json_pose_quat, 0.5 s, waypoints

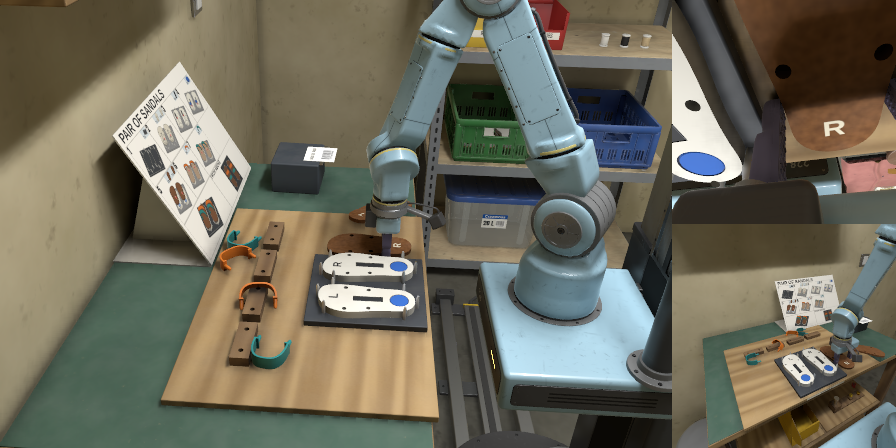R 372 -65 28, 0 0 -100, 0 -100 0, 62. Camera 412 987 718, 5 -86 -52, -100 -6 2
{"arm": {"position": [0.372, -0.065, 0.028], "rotation": [0.001, -1.000, 0.001, -0.002], "gripper": 0.062}}

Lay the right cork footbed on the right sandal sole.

{"arm": {"position": [0.373, -0.015, 0.089], "rotation": [0.000, -1.000, 0.004, -0.003], "gripper": 0.049}}
